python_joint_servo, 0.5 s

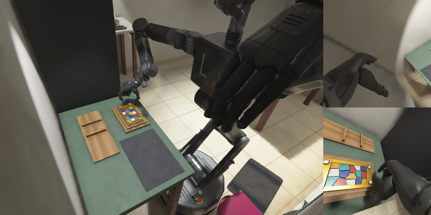R joints 93 66 -120 137 -148 84 -67, 361 -290 58, 2 -2 -100, 87 -50 3, 42, tips 14 9 118, 15 88 121, 6 44 74, -10 40 66, -22 40 58. L joints -17 138 45 60 122 -87 7, 455 400 578, 0 0 -100, -100 0 0, 96, tips 15 12 123, 21 -106 124, 4 -106 125, -13 -107 122, -28 -104 102. Torso joints 343. Base. Camera 689 528 756, -43 -63 -65, -85 52 6
right.servo_j([1.630, 1.147, -2.102, 2.389, -2.583, 1.459, -1.166])
right.gripper.move(0.042)
right.move_thumb(0.014, 0.009, 0.118)
right.move_index(0.015, 0.088, 0.121)
right.move_middle(0.006, 0.044, 0.074)
right.move_ring(-0.010, 0.040, 0.066)
right.move_little(-0.022, 0.040, 0.058)
left.servo_j([-0.302, 2.407, 0.778, 1.042, 2.127, -1.516, 0.114])
left.gripper.move(0.096)
left.move_thumb(0.015, 0.012, 0.123)
left.move_index(0.021, -0.106, 0.124)
left.move_middle(0.004, -0.106, 0.125)
left.move_ring(-0.013, -0.107, 0.122)
left.move_little(-0.028, -0.104, 0.102)
torso.move(0.343)
base.move(0.000, 0.000, 0.000)

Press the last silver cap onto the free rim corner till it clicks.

right.servo_j([1.803, 1.272, -1.987, 2.451, -2.359, 1.513, -1.360])
right.gripper.move(0.047)
right.move_thumb(0.015, 0.004, 0.123)
right.move_index(0.015, 0.089, 0.124)
right.move_little(-0.021, 0.039, 0.060)
